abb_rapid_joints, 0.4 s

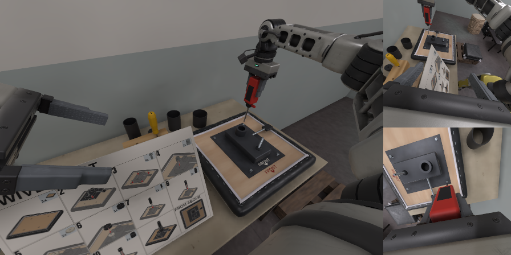R joints 102 65 -101 61 -86 93 -95, 476 -527 973, 0 0 -100, 100 0 0, 42. L joints 133 49 -118 129 -27 33 -47, 308 6 1107, -6 -81 -58, -100 7 0, 110. Torso joints 384. Base. Head -29 41. Camera 114 -41 1265, 66 -36 -66, -48 -88 0
T_ROB_R: MoveAbsJ [102.5,65.0,-100.7,60.7,-85.7,93.1,-94.9], vmax, fine, tool0;
T_ROB_R: g_MoveTo 41.8;
T_ROB_L: MoveAbsJ [133.5,49.2,-118.0,128.8,-26.5,33.0,-47.4], vmax, fine, tool0;
T_ROB_L: g_MoveTo 110.0;
Set_torso [383.9];
Set_base [0.0,0.0,0.0];
Set_head [-28.9,41.5];

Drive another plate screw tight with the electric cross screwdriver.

T_ROB_R: MoveAbsJ [99.7,65.2,-100.9,60.7,-85.3,90.2,-95.2], vmax, fine, tool0;
T_ROB_R: g_MoveTo 31.9;
T_ROB_L: MoveAbsJ [133.3,49.1,-118.0,128.6,-26.5,32.9,-47.4], vmax, fine, tool0;
Set_head [-29.0,41.4];
